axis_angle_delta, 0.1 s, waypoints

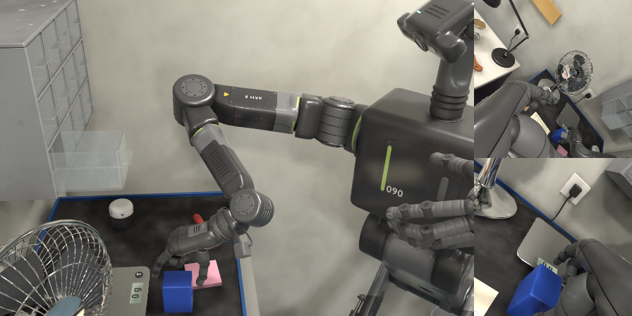R 432 -330 81, 17 -19 -97, 66 -70 26, 53, tips 15 0 124, 15 93 125, 6 44 74, -10 40 66, -21 40 59. L 381 87 458, -11 -96 -28, -95 2 30, 96, tips 15 12 123, 21 -106 124, 4 -106 125, -13 -107 122, -28 -104 102. Camera 924 237 789, -67 -56 -49, -65 76 1

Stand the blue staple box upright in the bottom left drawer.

right position: 0.1 -0.1 -1.0; rotation: 0.99 0.09 -0.05 0.3; gripper: 5.3; thumb: 0.0 0.0 0.0; index: 0.0 0.0 0.0; middle: 0.0 0.0 0.0; ring: 0.0 0.0 -0.1; little: 0.0 0.0 -0.1
left position: 0.0 0.1 0.0; rotation: -0.81 -0.52 -0.28 0.1
